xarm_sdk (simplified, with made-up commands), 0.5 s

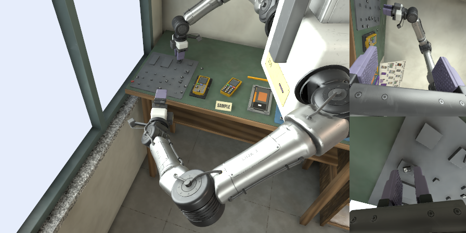R 352 -571 907, 0 0 -100, -32 95 0, 23. L 445 -81 1045, -12 -99 0, 0 0 100, 94. Base. Camera 433 661 1787, -3 -67 -74, -100 4 1
right.set_servo_cartesian([352.1, -571.2, 907.3, 179.8, 0.1, -161.3])
right.set_gripper_position(206)
left.set_servo_cartesian([445.0, -80.9, 1044.8, 90.1, -0.1, -7.1])
left.set_gripper_position(850)
base.move(0.0, 0.0, 0.0)

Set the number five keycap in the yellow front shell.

right.set_servo_cartesian([351.3, -572.8, 897.9, 179.8, 0.1, -161.3])
left.set_servo_cartesian([444.9, -81.2, 1044.9, 90.1, -0.2, -7.1])
base.move(-0.1, -0.2, 0.0)
